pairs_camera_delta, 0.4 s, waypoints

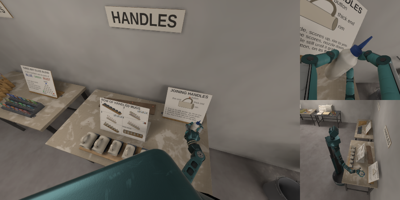R 356 197 806, 58 -48 66, 81 40 -42, 44, tips 0 -36 152, 22 13 151, -25 14 150. Base. Head 70 48. Camera 893, 0 -67 -74

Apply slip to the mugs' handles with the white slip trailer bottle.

position x=+34 y=+73 z=-14 rotation rx=-2.9 ry=+4.5 rz=-3.8 grip=-15 thumb thumb_x=+1 thumb_y=+18 thumb_z=-6 index index_x=-10 index_y=-14 index_z=-6 middle middle_x=+2 middle_y=-12 middle_z=-2 | base forward=+0 left=+0 turn_left=+0.0 | head pan=-0.1 tilt=+0.0
